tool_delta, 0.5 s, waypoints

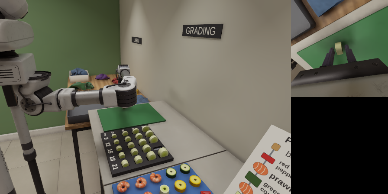R -127 448 1028, 0 100 0, 99 0 16, 34. Base. Camera 492, 1 36 93, 100 -3 0

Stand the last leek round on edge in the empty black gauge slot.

R500500507500500500481 B500500500
